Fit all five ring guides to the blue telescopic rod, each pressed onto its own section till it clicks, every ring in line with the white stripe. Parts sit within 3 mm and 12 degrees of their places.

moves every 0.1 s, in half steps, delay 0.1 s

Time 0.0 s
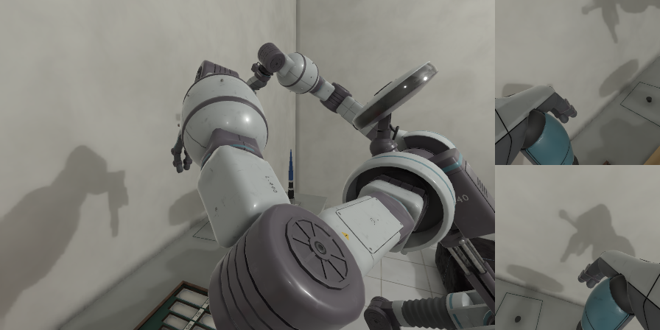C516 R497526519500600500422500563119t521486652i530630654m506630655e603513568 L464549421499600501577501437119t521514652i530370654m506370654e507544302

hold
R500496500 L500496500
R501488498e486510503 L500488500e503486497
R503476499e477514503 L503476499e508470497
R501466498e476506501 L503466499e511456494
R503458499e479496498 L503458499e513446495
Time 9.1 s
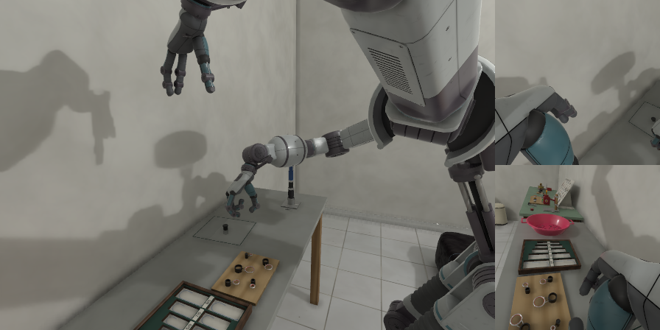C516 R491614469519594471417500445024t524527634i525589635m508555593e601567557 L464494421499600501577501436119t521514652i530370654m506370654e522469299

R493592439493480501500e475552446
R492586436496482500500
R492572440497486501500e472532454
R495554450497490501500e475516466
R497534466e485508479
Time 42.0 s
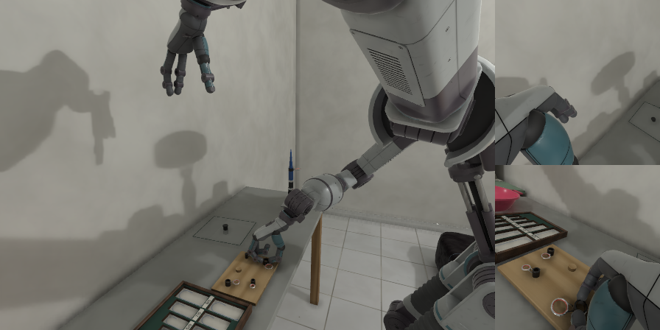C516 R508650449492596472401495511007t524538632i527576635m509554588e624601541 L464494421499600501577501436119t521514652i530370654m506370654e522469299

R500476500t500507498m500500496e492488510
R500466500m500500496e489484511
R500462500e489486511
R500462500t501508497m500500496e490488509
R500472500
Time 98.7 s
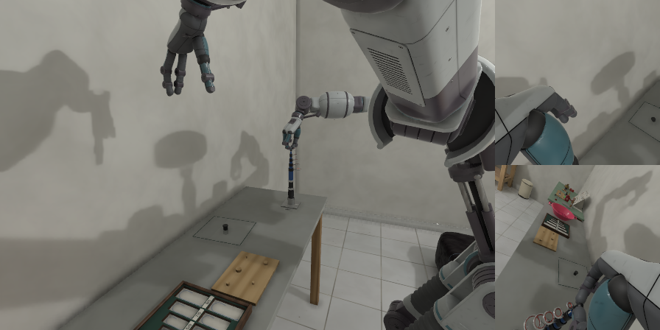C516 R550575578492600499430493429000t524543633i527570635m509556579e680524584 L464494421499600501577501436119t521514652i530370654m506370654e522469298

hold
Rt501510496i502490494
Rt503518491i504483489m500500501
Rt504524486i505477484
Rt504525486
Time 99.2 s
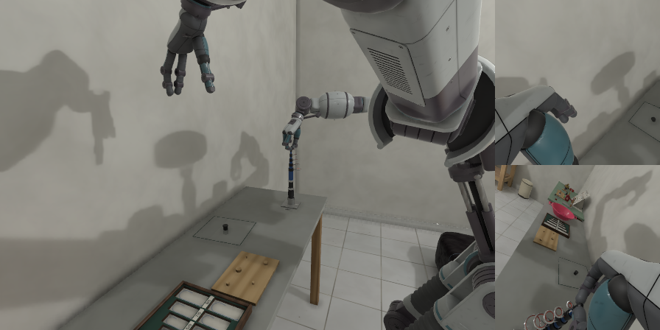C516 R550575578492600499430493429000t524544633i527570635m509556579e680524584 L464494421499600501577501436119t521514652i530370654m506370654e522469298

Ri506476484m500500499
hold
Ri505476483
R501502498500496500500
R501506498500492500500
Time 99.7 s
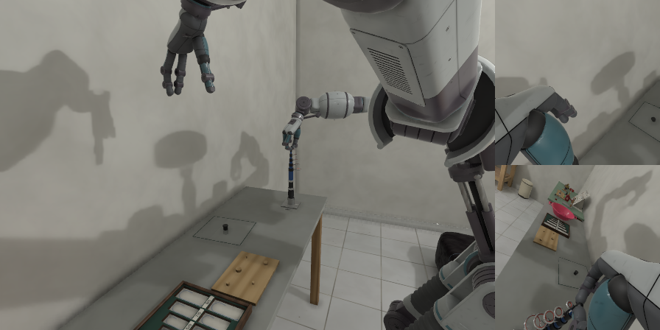C516 R550575578492600499430493429000t524544633i527570635m509556579e680524584 L464494421499600501577501436119t521514652i530370654m506370654e522469299

R500510500
R500514500
R501522498
R501532498
R501540498
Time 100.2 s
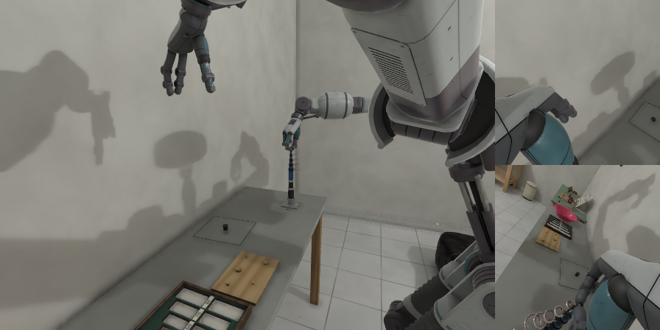C516 R550576578491600498433493426000t525544633i528570635m509556579e679524584 L464494420499600501577501436119t521514652i530370654m506370654e522469299

R501546498499498497500t504525486i505476485
R503542499
R503540499
R502528501
R502512501
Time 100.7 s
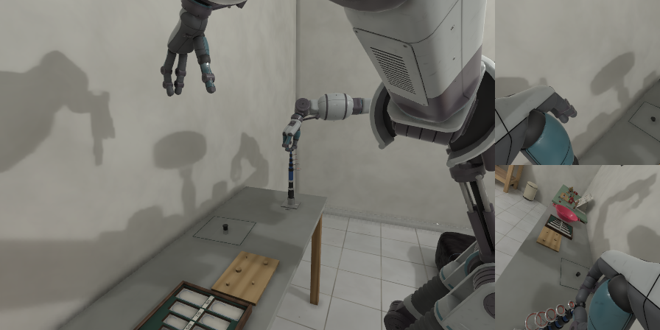C516 R550577578491600498433493426000t523543632i527570634m509556579e678525584 L464494420499600501577501436119t521514652i530370654m506370654e522469299

R502500501
R503490499
R501490498
hold
R500492500
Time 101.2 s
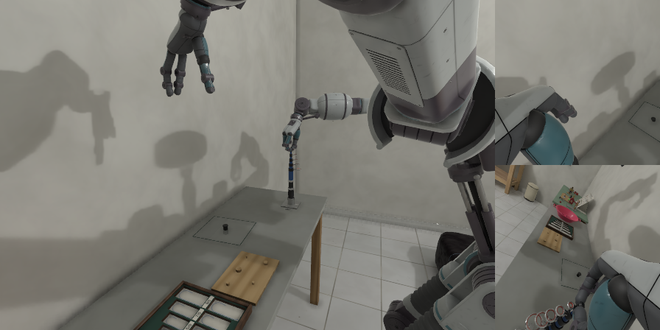C516 R550577578492600498433493426000t523544633i527569636m509556579e679525584 L463494421499600501577501436119t521514652i530370654m506370654e522469299

Re502490501
hold
hold
Rt503520489i504481487
Rt501507497i501493496
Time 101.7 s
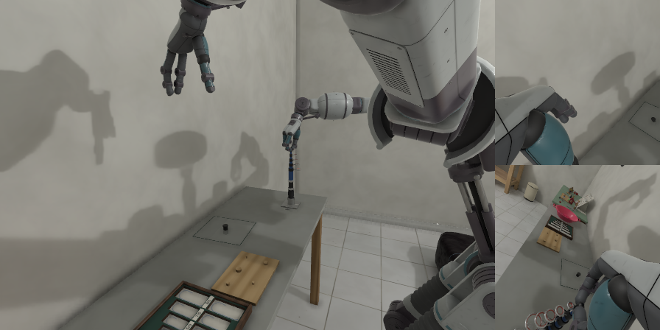C516 R550576578492600498433493426000t524544633i527570636m509556579e679525584 L464494421499600501577501436119t521514652i530370654m506370654e522469299

Rt500499500i499500500
Ri500501500
Rt500499499i500501500
Ri500501499
Rt500498499i500503499
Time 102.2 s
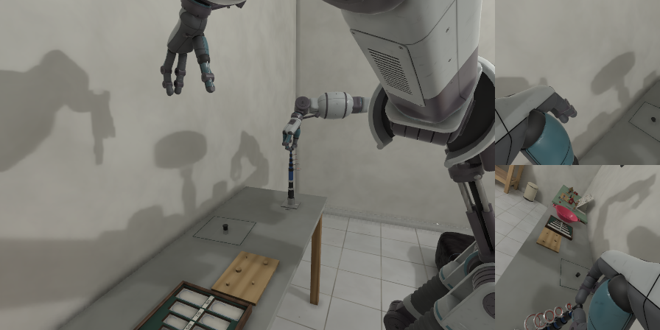C516 R550575578492600498433493426002t523541634i527572637m509556579e679524584 L464494421499600501577501436119t521514652i530370654m506370654e522469299

Rt500494500i499508499m500499504
Rt501491500i499509499m500500507
Rt501495500i499506499m500500507
Rt501499500m500500508
Rt500502500m500500507
R500498500t500499500i500502500m500499506
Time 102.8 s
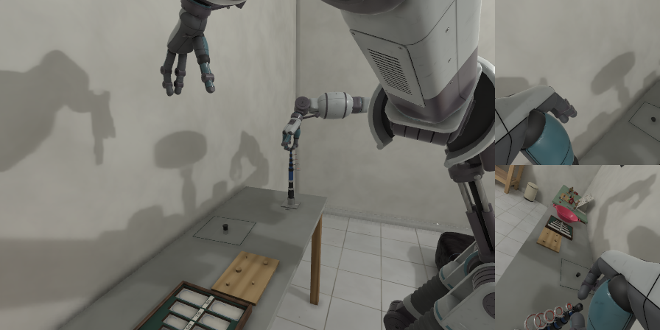C516 R550576578492600498433493426012t524535633i526580635m509555588e679524584 L464494421499600501577501436119t521514652i530370654m506370654e522469299

R500488500
R500474500
R501450498
R504432491
R516424468e520472498
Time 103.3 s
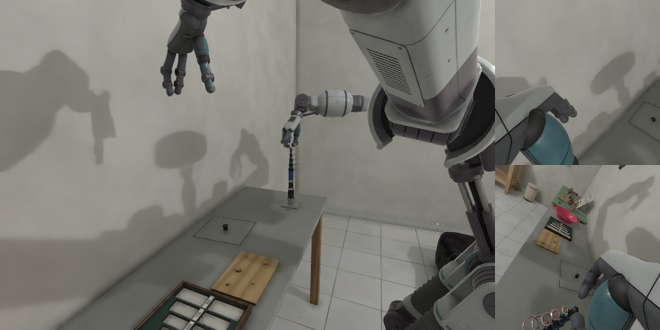C516 R550568578492600498433493426014t524534633i526582635m509554592e679522584 L464494421499600501577501436119t521514652i530370654m506370654e522469299

R530434443e535472495
R534446434e537478494
R531464441
R519478460
R511488479
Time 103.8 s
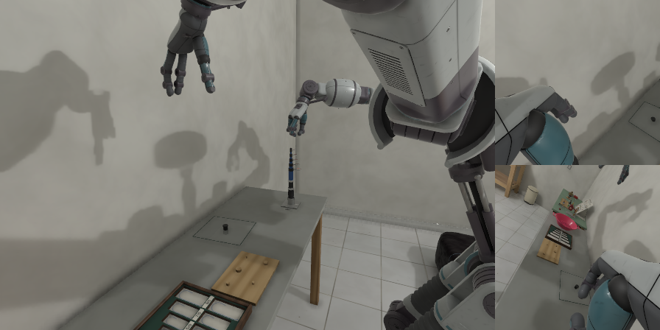C516 R557555565492600499433494426014t524534633i526582635m509554592e686517583 L464494421499600501577501436119t521514652i530370654m506370654e522469299

hold
R501498498
hold
hold
hold
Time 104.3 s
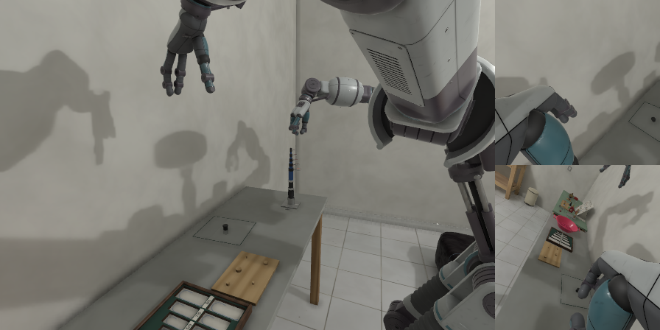C516 R558553562492600498433493426014t524534633i526582635m509554592e687517583 L464494421499600501577501436119t521514652i530370654m506370654e522469299

hold
hold
hold
hold
hold
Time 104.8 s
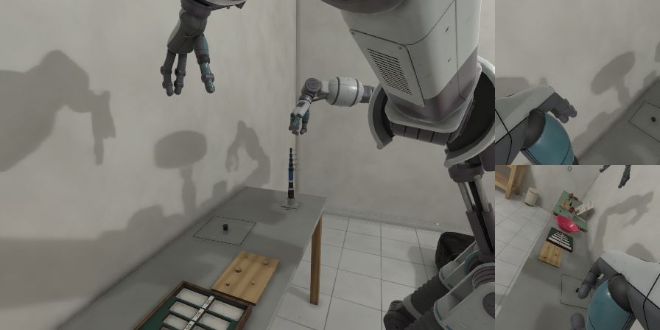C516 R558553562492600498433493426014t524534633i526582635m509554592e687517583 L464494421499600501577501436119t521514652i530370654m506370654e522469299

hold
hold
hold
hold
hold
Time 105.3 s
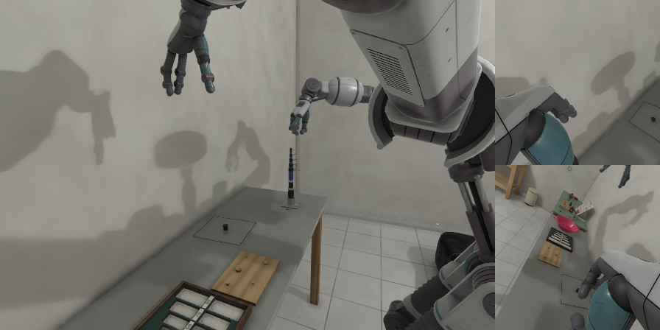C516 R558553562492600498433493426014t524534633i526582635m509554592e687517583 L464494421499600501577501436119t521514652i530370654m506370654e522469299

done
